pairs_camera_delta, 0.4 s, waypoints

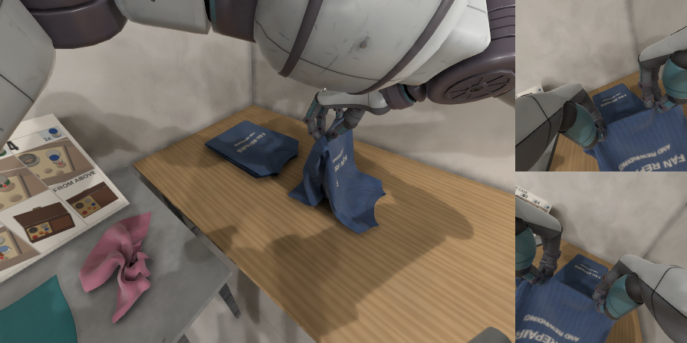R 256 -175 513, -22 70 68, -75 -57 34, 0, tips 20 46 153, 34 62 154, 5 67 154. L 172 -97 436, -1 52 86, 79 53 -31, 1, tips 20 -47 152, 25 -68 155, 6 -69 153. Base. Head -20 44. Camera 466, 0 -72 -70

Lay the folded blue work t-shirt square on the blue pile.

R: position x=-113 y=-83 z=+50 rotation rx=+0.0 ry=+0.6 rz=+0.0 thumb thumb_x=+5 thumb_y=+30 thumb_z=-12 index index_x=-5 index_y=-16 index_z=-8 middle middle_x=+1 middle_y=-8 middle_z=-4 | L: position x=-113 y=-85 z=+50 rotation rx=+0.3 ry=+0.7 rz=+0.8 grip=-1 thumb thumb_x=+5 thumb_y=-27 thumb_z=-11 index index_x=+4 index_y=+21 index_z=-9 middle middle_x=+1 middle_y=+6 middle_z=-2 | base forward=+0 left=+0 turn_left=+0.0
